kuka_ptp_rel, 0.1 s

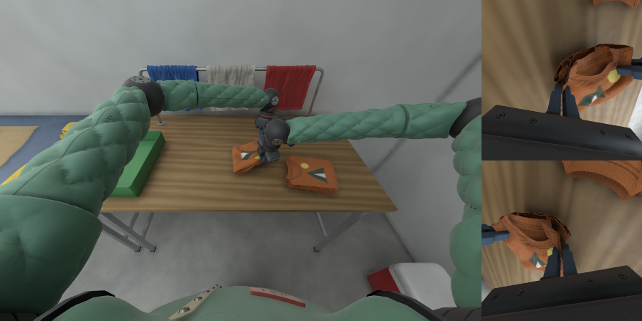R joints 91 45 -106 125 -116 69 154, 661 -105 72, 29 11 -95, -88 -36 -31, 7. L joints 90 9 -104 75 -76 91 -53, 799 -105 71, -27 14 -95, -84 44 30, 5. Torso joints 649. Base. Head 0 46. Camera 146 -3 608, 69 0 -73, 0 -100 0

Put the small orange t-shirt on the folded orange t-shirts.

R: PTP_REL {A1 0.39, A2 -0.08, A3 0.50, A4 0.19, A5 0.69, A6 0.50, A7 -0.02}
R: GRIP(4.4)
L: PTP_REL {A1 0.41, A2 0.39, A3 0.24, A4 0.41, A5 0.21, A6 0.38, A7 0.03}
L: GRIP(3.2)
